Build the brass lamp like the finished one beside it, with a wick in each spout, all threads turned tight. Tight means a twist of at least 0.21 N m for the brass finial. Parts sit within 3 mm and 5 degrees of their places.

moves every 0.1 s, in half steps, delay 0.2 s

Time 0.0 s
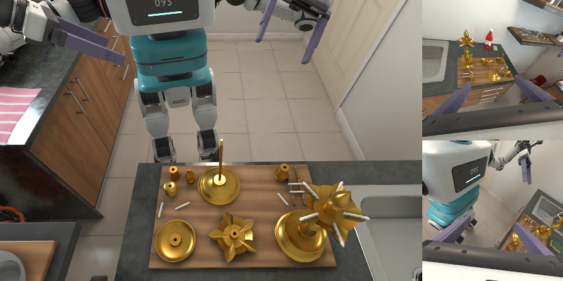C553 R443577379569564533554484418128e348582388 L549583383462560429408465519128e596603471

hold
B505500500
B518500500
B533500500
B544500500
B545500500
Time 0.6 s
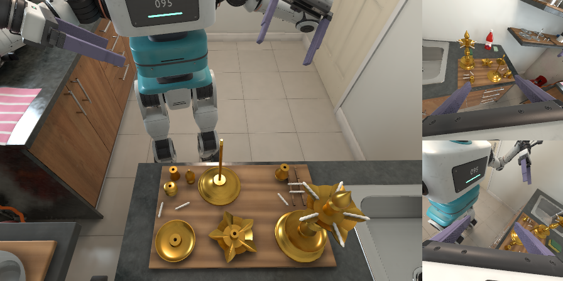C553 R444577375569565532554483418128e349582385 L550582379463560429408465519128e596603467

B537500500
B522500500
hold
hold
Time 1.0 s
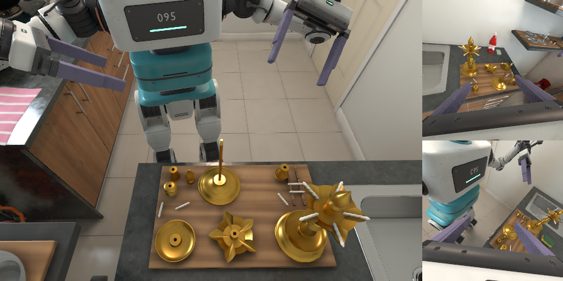C553 R448578356569564533554484418128e352582367 L553583360462560430408464519128e600603449

hold
hold
hold
hold
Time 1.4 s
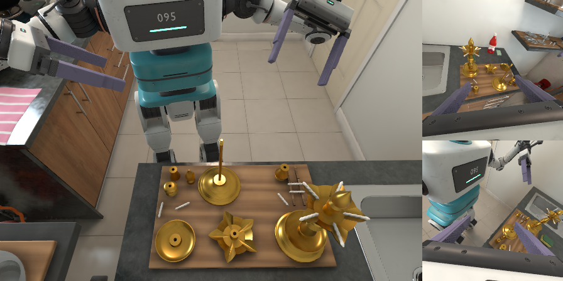C553 R448577356569565533554484418128e353582365 L553583361462560429408465519128e600602448

hold
R507514487499506503460 L501520497503500496460
R514532472500516504460 L502544495505502493460
R521550456499524507460 L503568494509504488460
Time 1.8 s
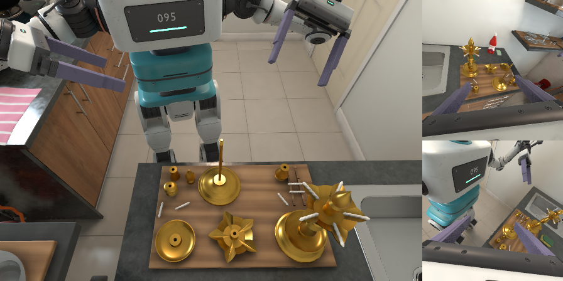C553 R448578356569565532554484417128e353582365 L553583360463560429408465519128e600603448

R528564443499532510460 L507586492513502486500
R532572434501538511460 L508598486514502483460
R530576431502540512460 L509602479515502482460
R528576427502542512479 L511600471517500481500
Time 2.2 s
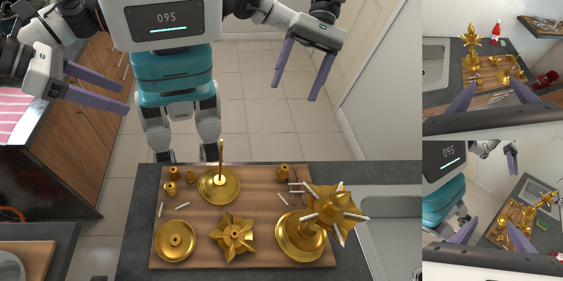C553 R454590345570569518537487408076e352584366 L554600358467569435406472518084e598607450

R527574428501544511500 L511594466516500480500
R523564439502540508500 L509578467514500483500e529426491
R519550451502534508500 L509562470513498486500e527432478
R516546455501532506500 L510554472511498487500e508488457
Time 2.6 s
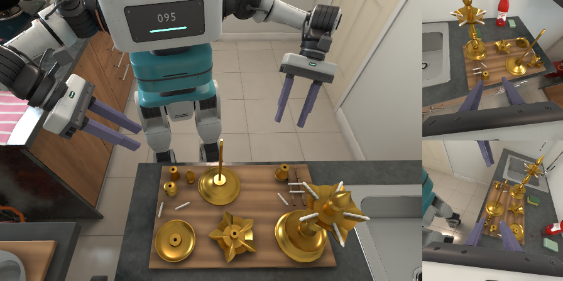C553 R460606330566575498507491401044e355587364 L556622352477580445403483516054e600602450

R518554446504536507500 L508558466512498484500e488548433
R521566436505544509500 L502566458515496482500
R524572427507548508500 L498556460515496482500
R524574427507548508500 L497538474511498487500
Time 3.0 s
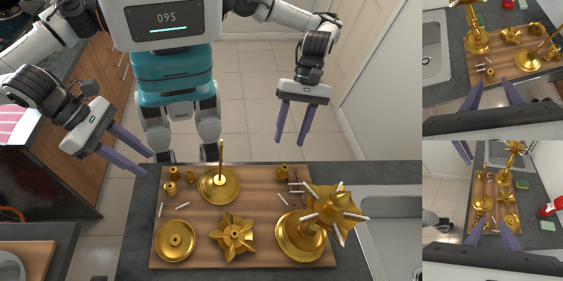C553 R464618318559579483481494402044e359590360 L558635345487587453401493514054e602599441

R523574430507548508500 L498518488506498494500
R526572431507546505500
R525568434507544505500 L500500500500500500500
R522564437506540503500 L500500500
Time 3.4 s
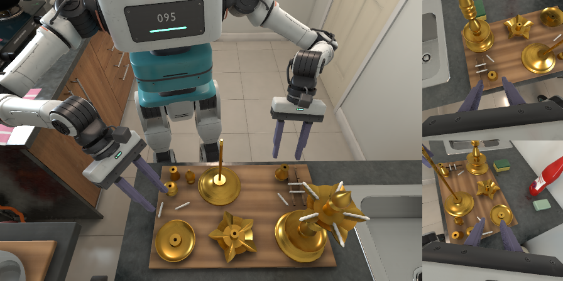C553 R469635302545584469447497415044e370595354 L558642340495591460401500512054e597608427

R517550452505530502500
R512534468504520503500
R506516483501512502500
R502506495
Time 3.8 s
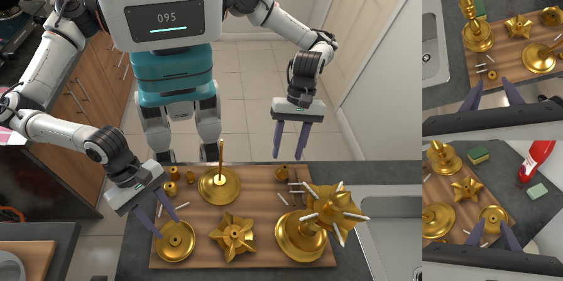C553 R474647290535586463427500431044e383600349 L558642340495591460401500512054e597608427

hold
hold
hold
R506514494
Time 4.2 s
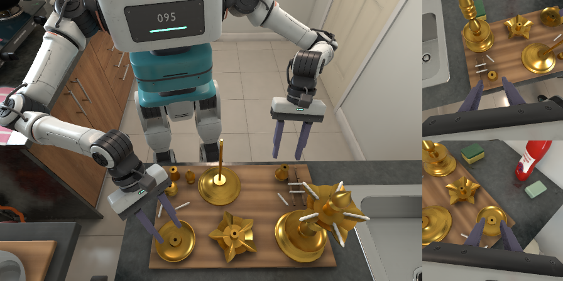C553 R475649289533587462425500434044e386601348 L557642340495591460401500512054e597608427

R512528489
R513536486
R513534486
R511528487
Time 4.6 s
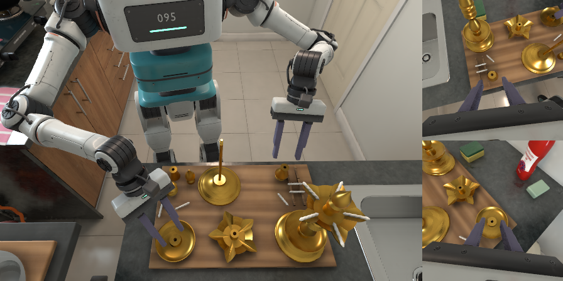C553 R476653287533587463425500434044e388602348 L558642340495591460401500512054e597608427

R510520492
hold
R499502498
hold
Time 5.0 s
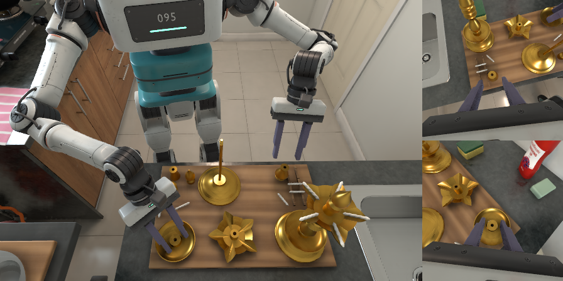C553 R478659285533587463425500434044e391605348 L558642340495591460401500512054e597608427

R500500500500500500460
R500500500500500500460
R500500500500500500460
R500500500500500500460
hold
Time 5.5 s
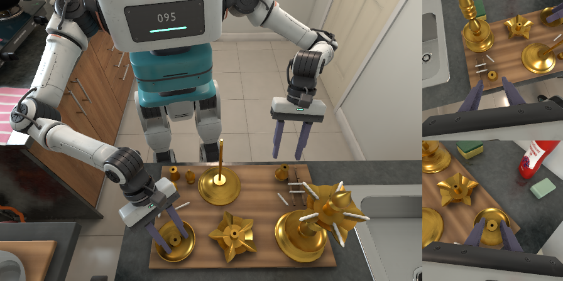C553 R478659285533587462425500434041e391605348 L558642340495591460401500512054e597608427

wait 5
R500482500
R501460502
R509434509
R518418520
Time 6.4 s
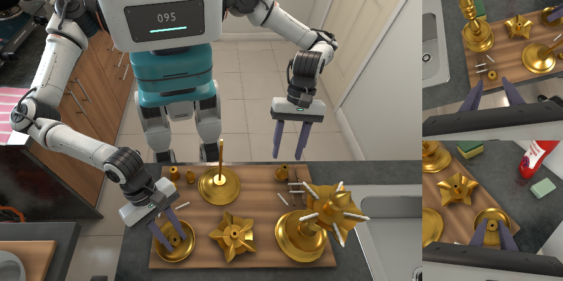C553 R478658285533587463425500434032e391604348 L558642340495591460401500512054e597608427

R525410529
R530412538
R534414541499500498500
R536414540
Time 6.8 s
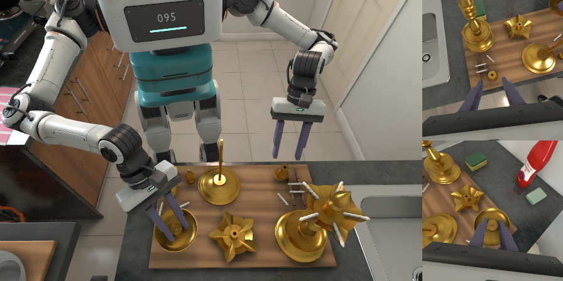C553 R481641289533587462425500434032e393598345 L558642340495591460401500512054e597608427

R534414541
R534414541
R534414541
R533416539
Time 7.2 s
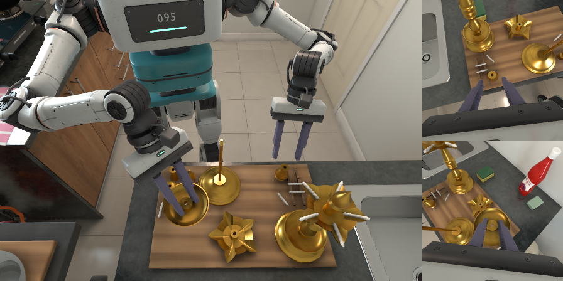C553 R489622298533586462425500434032e399590342 L558642340495591460401500512054e597608427

R531420535
R527430533
R521448525
R513466516
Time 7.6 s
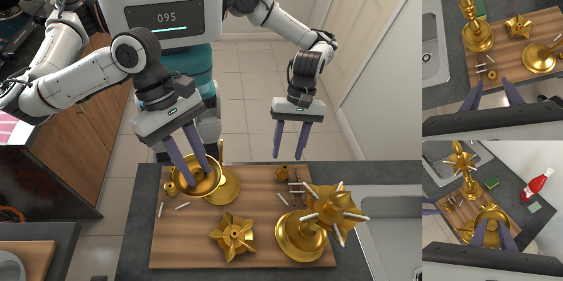C553 R496604307533586462425500434032e407580339 L558642340495591460401500512054e597608427

R506482506
hold
hold
hold
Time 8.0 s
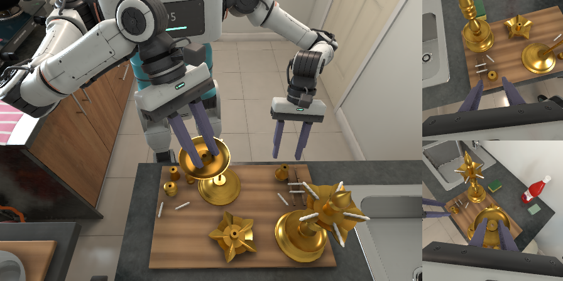C553 R500596310533586462425500434032e412574339 L558642340495591460401500512054e597608427

hold
R509500516
R519502531
R531502547
R538502557
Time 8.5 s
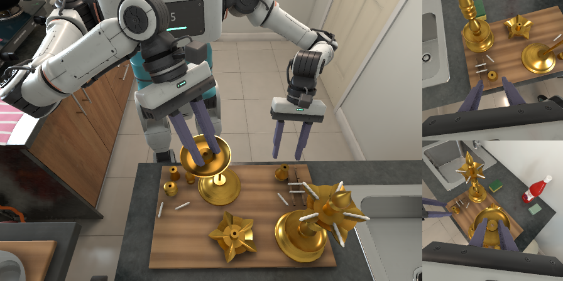C553 R501596313533586462425500434032e412574339 L557642340495591460401500512054e597608427

R534502554
R525504541e520484503
R513510520e503484501
R504514507e493490499
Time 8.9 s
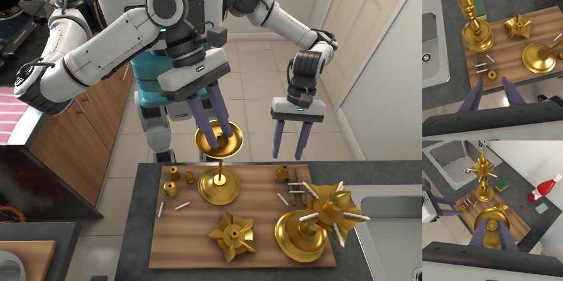C553 R508597324533586462425500434032e419574340 L558642340495591460401500512054e597608427

R501516502
R500514500
hold
hold
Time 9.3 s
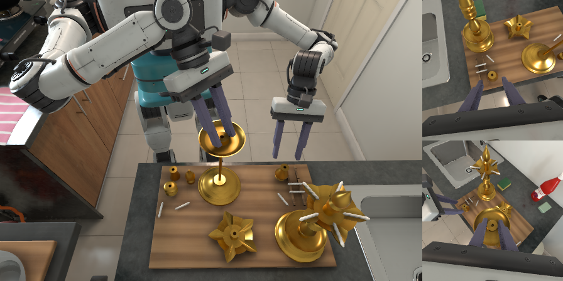C553 R509600325533586462425500434032e419572340 L557642340495591460401500512054e597608427

hold
hold
R498516501
R498536501
R500556500
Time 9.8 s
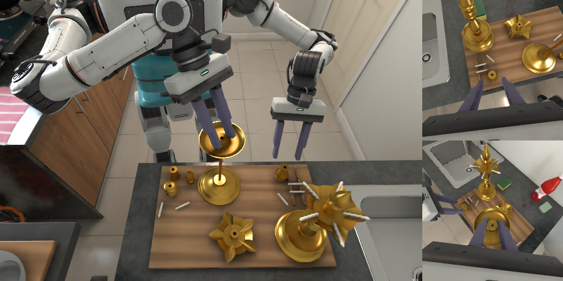C553 R509601325533586462425500434032e419572340 L558642340495591460401500512054e597608427

R500570500
R500578500
R500578500
R500578500
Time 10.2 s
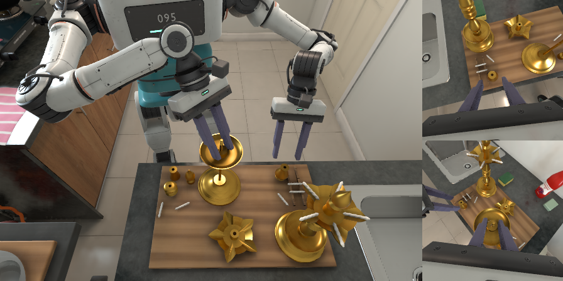C553 R509615325533586462425500434032e417579340 L558642340495591460401500512054e597608427

R501578502
R499576503
R498574501
R500566500
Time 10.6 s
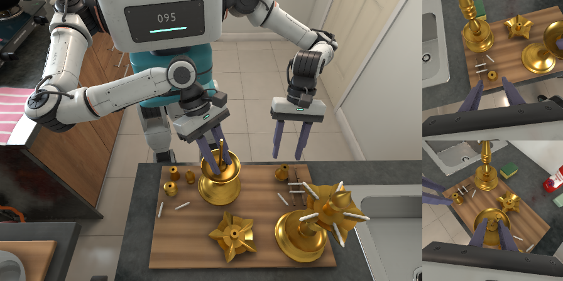C553 R509633325533586462425500434032e414589341 L558642340495591460401500512054e597608427

R500552500
R500534500
R500522500500500500511
R500508500
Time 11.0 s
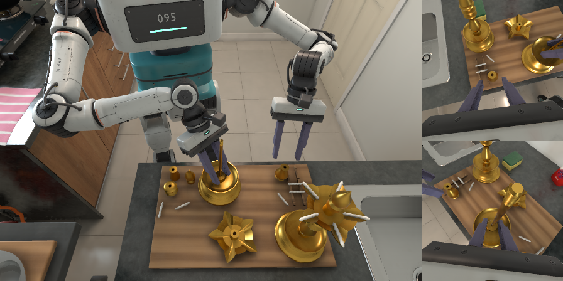C553 R509647325533586462425500434032e413597343 L558642340495591460401500512054e597608427

hold
hold
hold
hold
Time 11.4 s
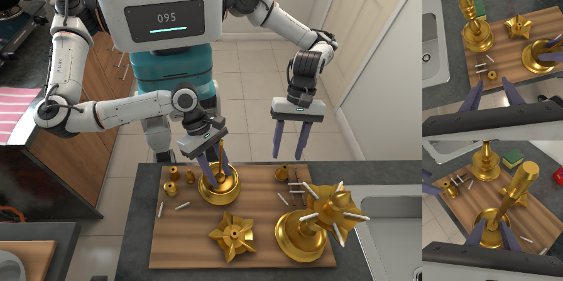C553 R509649325533586462425500434043e413598343 L558642340495591460401500512054e597608427

L500514496
L499530489
L499546482
L497554479
L497548479
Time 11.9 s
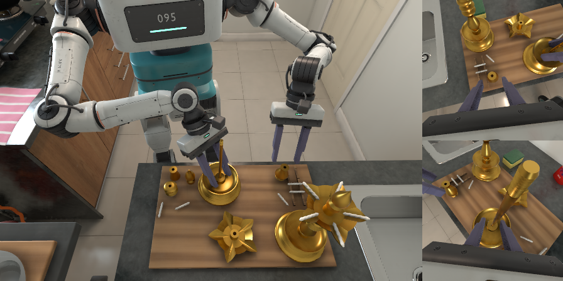C553 R509649325533586462425500434043e412598343 L557647338495591460401500512054e596609427

L498536483
L499526489
L499518494
L500508496
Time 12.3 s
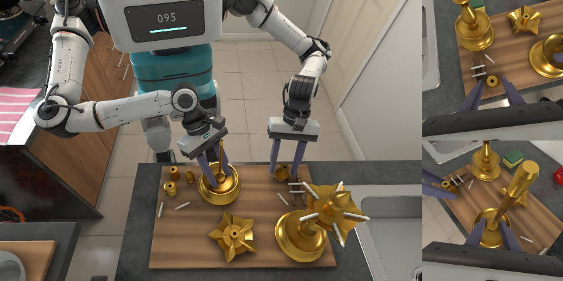C553 R509649325533586462425500434043e412598343 L557657334495591460401500512054e593614426

L499502498
hold
L500500500500500500460
L500500500500500500460
L500500500500500500460
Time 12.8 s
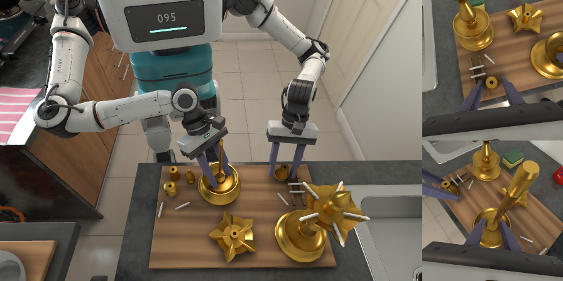C553 R509649325533586462425500434043e412598343 L557658333495591460401500512054e593615425

hold
L492500502501502502460
hold
hold
hold
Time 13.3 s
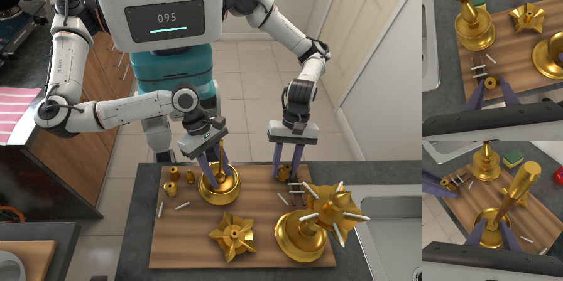C553 R509649325533586462425500434043e413598343 L558658333496591460401501511041e593615425

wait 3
R493482508 L492480502
R482464517500502500500 L488458502
R456460529503504501500 L478432501
R433464535505508504500 L462418501
R413464516508512507500 L445414500
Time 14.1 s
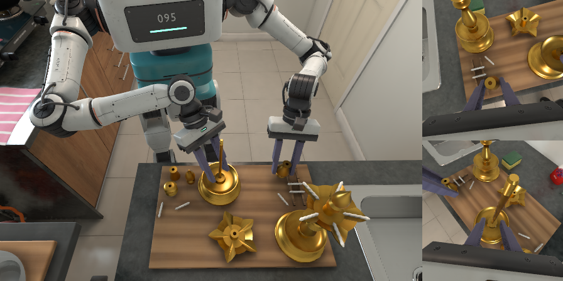C553 R506644328533586462424500435043e411596343 L556652333495592460401500512041e593614424

R403462490509514509500 L435416502
R399460478511514508500 L432416501e484468426
R400460476511512508497 L435416502e495438429
R400460476508510507500 L437414503e497422433
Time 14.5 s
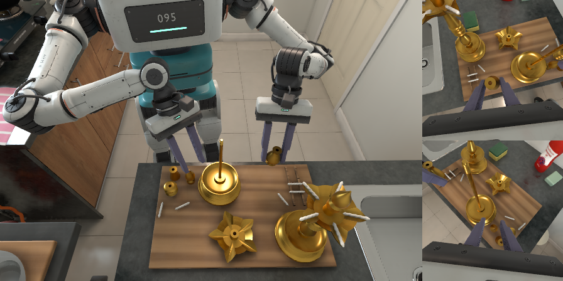C553 R487635330526590464419500442043e399592342 L543634334495591460401500512041e590611411

R401460477506508506500 L440414503e492418436
R402460476505508504500 L441412501e487408439
R402460476 L441412496498500501500e484402447
R402460476501506502500 L442418493e478398455
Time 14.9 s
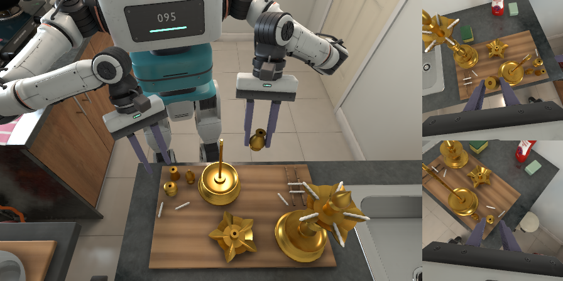C553 R465626324520593468415500448040e382586346 L530615334496592460401500512041e588595395

R403460478502506503500 L443426493
R408462478504504503500 L459444493
R418466479503504501500 L475466496e495432498
R439474486501504502500 L487482498e509442511
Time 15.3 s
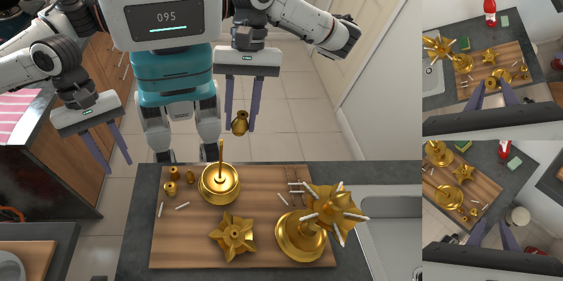C553 R443617319517593469413500451040e365581354 L517599333495591460401500512041e582575384

R461482492
R481492495501502502500
hold
hold
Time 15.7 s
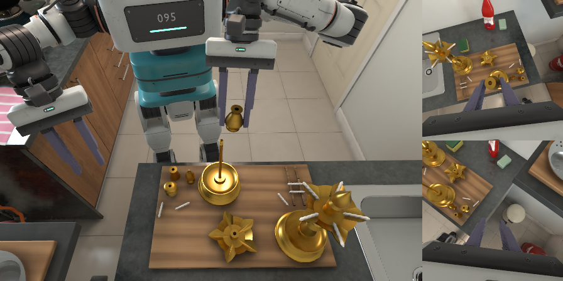C553 R431612316517594469412500453040e356579361 L515596333495591460401500512041e581566384

hold
L490500490500500496500e485482490
L476502477500500491500e474464482
L467502470499500489500e462456477
L468504472499500489500e463462479
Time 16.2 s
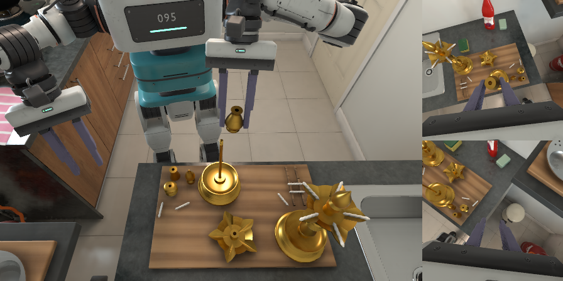C553 R431612316516594470412500453040e356579362 L514596332496592460401501512041e580565383

L481508483499500494500e477480488
L494514494
L500516500
L501512502
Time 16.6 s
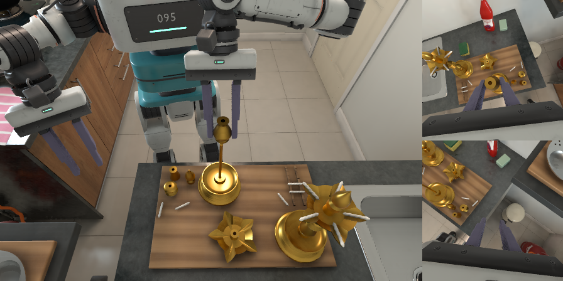C553 R431612316516594470412500453040e356579361 L508598326503591460401509512041e573558379

L501506502
L500502500
hold
hold
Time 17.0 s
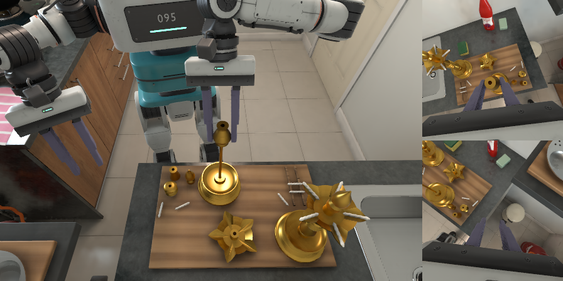C553 R431612316516594470412500453040e356579361 L508601326503591460401508512041e574559379

L500518500
L500542500
L500564500
L500578500
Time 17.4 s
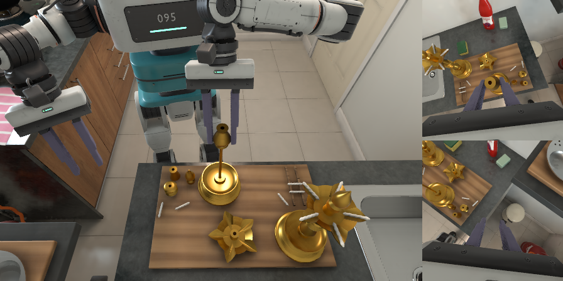C553 R431612316516594470412500453040e356579361 L508604326503591460401508512041e574560379

L500584500
L502586499
L501586502
L501584502
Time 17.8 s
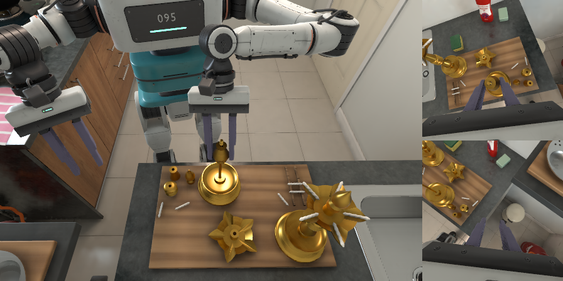C553 R431612316516594470412500453040e356579361 L508621326503591459401509512041e575569379

L501574502
L500562500
L500544500
L500526500499500498514
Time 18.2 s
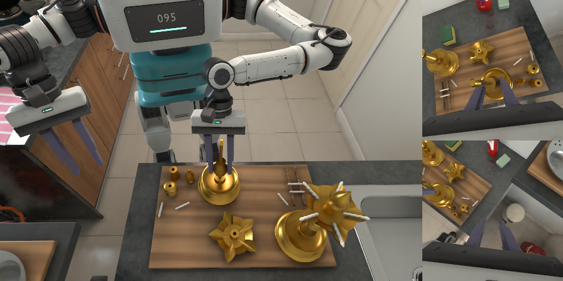C553 R431612316516594470412500453040e356579361 L508639326503591459401508512040e576579379

hold
L501500502
hold
hold
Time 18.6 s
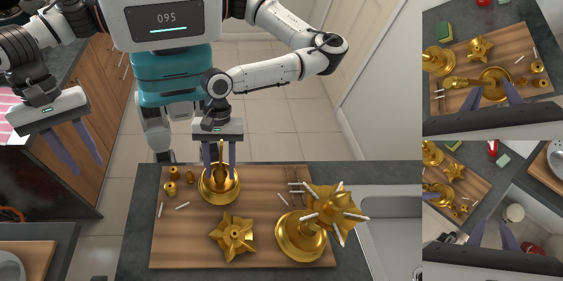C553 R431612316516594470412500453040e356579361 L508644326504591459401509512054e576582379

hold
L499482507e505484502
L500462521
L502454549
L499454569503500501500
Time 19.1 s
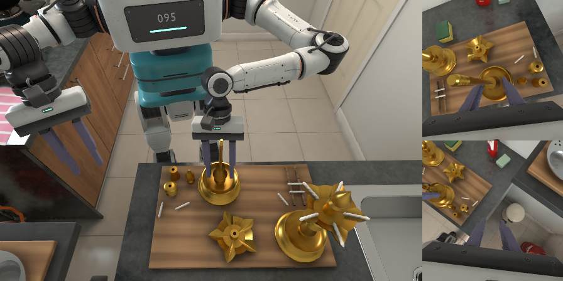C553 R431612316516594470412500453040e356578362 L508643327504591459401509512054e576581380

L460460547505508504500
L415468515507518505500
L392474496508524507500
L389484486508524507500
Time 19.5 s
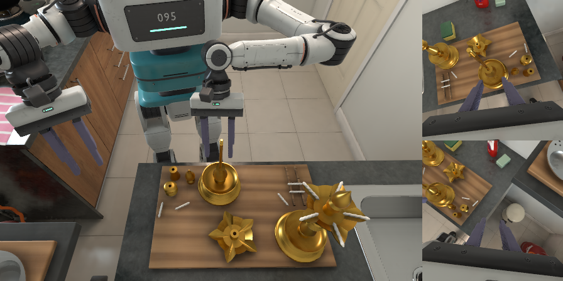C553 R431612317516594470412500453040e356578362 L505633338501592460401507514054e577576380

L400512476508524507500e431506463
L414540465506522506500e442516473
L444564460502516503500
L471574459498512501500
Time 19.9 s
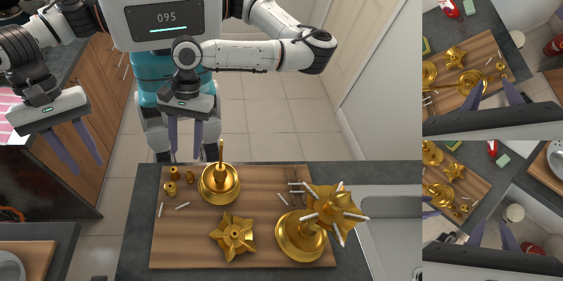C553 R431612316516594470412500453040e356579361 L481631335490594467405502532054e561576370

L487564468498508501500
L496544480498504501500
L501522490
hold
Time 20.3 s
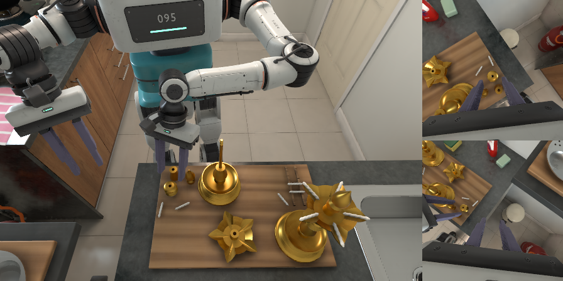C553 R431612316516594470412500453040e356579361 L472644327486594470409500541054e554582367

L502500499
hold
hold
L497516495
L495532491
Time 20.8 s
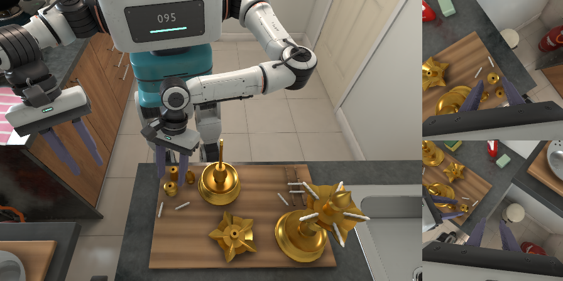C553 R431612316516594470412500453040e356579361 L472647326486594469409500542054e554584368

L494538490
L492538490
L494530490
L496520493
